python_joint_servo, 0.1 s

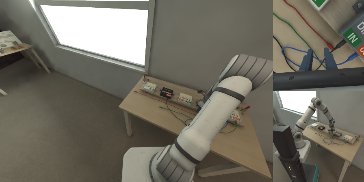R joints 46 37 105 0 37 -66, 430 -379 890, 1 -1 -100, 35 -94 1, 25. Torso joints 516. Base. Camera 5 148 1551, 71 -2 -70, -2 -100 0
arm.servo_j([0.798, 0.649, 1.834, 0.001, 0.650, -1.156])
arm.gripper.move(0.025)
torso.move(0.516)
base.move(0.000, 0.000, 0.000)

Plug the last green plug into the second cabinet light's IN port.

arm.servo_j([0.690, 0.610, 1.911, 0.013, 0.618, -1.250])
